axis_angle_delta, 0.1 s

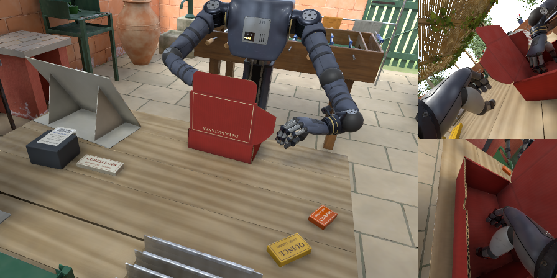R 595 -11 797, 1 0 -100, 56 83 0, 67, tips 15 6 125, 21 88 125, 4 89 125, -13 89 122, -27 90 109. L 708 245 910, 31 -58 -75, -35 67 -66, 26, tips 15 -26 125, 21 -67 126, 4 -67 126, -12 -68 122, -28 -70 109. Base. Camera 1594 269 1422, -81 -26 -52, -33 94 5

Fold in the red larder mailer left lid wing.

right position: -0.1 -0.1 -0.9; rotation: -0.18 0.97 -0.16 0.4; gripper: 6.9; thumb: 0.1 0.0 0.0; index: 0.0 0.0 0.0; middle: -0.1 0.3 0.1; ring: 0.0 0.0 0.0; little: 0.0 0.0 0.0
left position: 1.1 -2.5 -0.3; rotation: -0.87 -0.44 0.22 3.8; gripper: 2.5; thumb: 0.0 0.0 0.0; middle: 0.0 0.0 0.0; ring: 0.0 -0.1 0.0; little: 0.0 0.0 0.0
base: 0.0 0.0 0.0
